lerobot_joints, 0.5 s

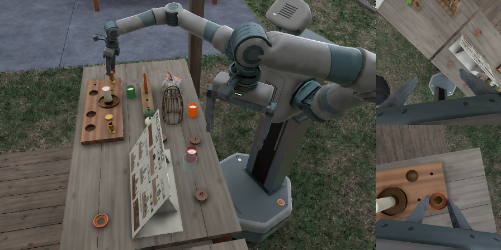R joints 110 80 -119 72 -89 72 -146, 551 -747 113, 15 -14 -98, -67 -74 0, 55. L joints 151 30 -129 76 -44 103 -118, 581 319 521, 0 0 -100, 50 -87 -1, 128. Torso joints 684. Base. Camera 980 686 1065, -41 -59 -70, -83 55 2
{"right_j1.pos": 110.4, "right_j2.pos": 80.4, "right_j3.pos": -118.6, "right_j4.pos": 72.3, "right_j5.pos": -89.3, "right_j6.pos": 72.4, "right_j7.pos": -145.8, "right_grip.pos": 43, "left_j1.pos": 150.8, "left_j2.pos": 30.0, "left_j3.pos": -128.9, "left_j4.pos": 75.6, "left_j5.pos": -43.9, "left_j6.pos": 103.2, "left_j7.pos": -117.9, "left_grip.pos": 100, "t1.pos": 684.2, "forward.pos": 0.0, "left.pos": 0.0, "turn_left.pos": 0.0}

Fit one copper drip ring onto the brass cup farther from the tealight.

{"right_j1.pos": 110.1, "right_j2.pos": 80.4, "right_j3.pos": -118.6, "right_j4.pos": 72.1, "right_j5.pos": -89.2, "right_j6.pos": 72.1, "right_j7.pos": -146.0, "right_grip.pos": 35, "left_j1.pos": 150.9, "left_j2.pos": 30.0, "left_j3.pos": -128.9, "left_j4.pos": 75.6, "left_j5.pos": -43.9, "left_j6.pos": 103.2, "left_j7.pos": -117.9, "left_grip.pos": 100, "t1.pos": 684.2, "forward.pos": 0.0, "left.pos": 0.0, "turn_left.pos": 0.0}
